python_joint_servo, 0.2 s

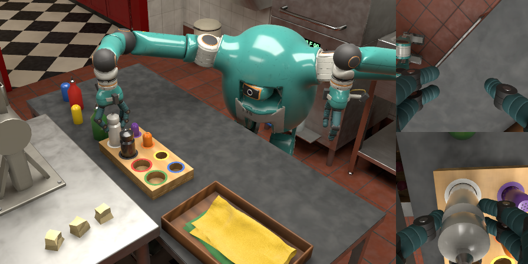R joints 109 89 -64 85 -80 101 54, 541 -414 113, 1 1 -100, -86 50 0, 35, tips 0 -26 145, 12 26 147, -12 27 147. L joints 134 90 -76 112 -64 102 65, 437 268 185, 1 0 -100, 98 17 1, 49, tips 0 34 145, 12 -33 146, -12 -33 146. Torso joints 359. Base. Camera 1552 228 902, -78 -26 -57, -33 95 0
right.servo_j([1.898, 1.551, -1.121, 1.477, -1.395, 1.759, 0.934])
right.gripper.move(0.035)
right.move_thumb(0.000, -0.026, 0.145)
right.move_index(0.012, 0.026, 0.147)
right.move_middle(-0.012, 0.027, 0.147)
left.servo_j([2.347, 1.565, -1.333, 1.962, -1.112, 1.784, 1.143])
left.gripper.move(0.049)
left.move_thumb(0.000, 0.034, 0.145)
left.move_index(0.012, -0.033, 0.146)
left.move_middle(-0.012, -0.033, 0.146)
torso.move(0.359)
base.move(0.000, 0.000, 0.000)

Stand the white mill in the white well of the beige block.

right.servo_j([1.893, 1.551, -1.121, 1.479, -1.396, 1.754, 0.934])
right.gripper.move(0.021)
right.move_thumb(0.000, -0.009, 0.139)
right.move_index(0.012, 0.012, 0.143)
right.move_middle(-0.012, 0.012, 0.143)
left.move_thumb(0.000, 0.033, 0.145)
left.move_index(0.012, -0.032, 0.146)
